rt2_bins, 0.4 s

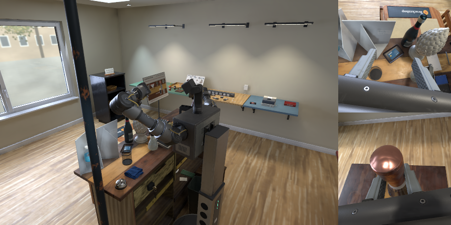R 605 -865 246, 29 -74 -60, -93 -37 0, 32. L 504 232 461, 70 -14 -70, -19 -98 0, 70. Base. Camera -594 1109 1001, 58 -72 -38, -78 -63 0

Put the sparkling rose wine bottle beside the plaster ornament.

0 132 135 147 129 128 135 255 128 128 128 128 128 128 93 128 128 128
